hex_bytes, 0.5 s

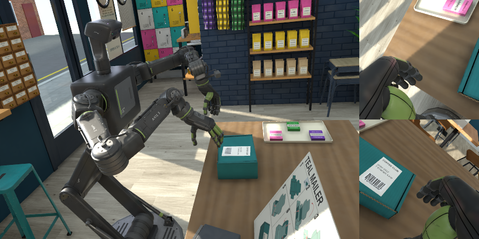R 41 522 965, 3 100 6, 99 -3 -14, 73, tips 15 3 125, 21 91 126, 4 90 126, -13 91 122, -27 92 108. L 86 529 1260, -18 92 -34, -66 -37 -66, 62, tips 15 -8 124, 21 -86 126, 4 -86 126, -12 -86 122, -28 -88 110. Base. Camera 1523, -5 40 92, 99 12 0

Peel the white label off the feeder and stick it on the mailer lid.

done
